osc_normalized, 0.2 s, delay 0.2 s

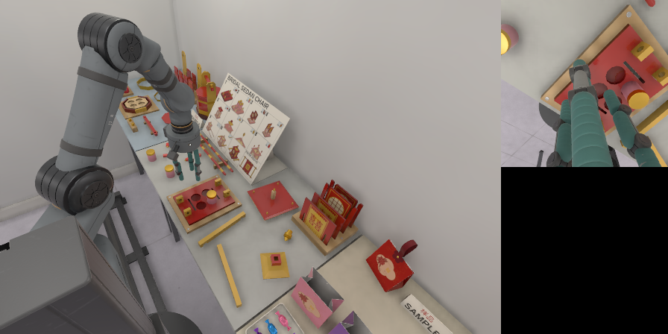R 333 -386 843, -1 0 -100, -7 -100 0, 52. Base. Camera -294 -171 1505, 57 -44 -70, -57 -82 5

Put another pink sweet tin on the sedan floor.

[0.211, 0.068, -0.012, 0.001, 0.007, -0.092, 0.19, 0.000, 0.000, 0.000]
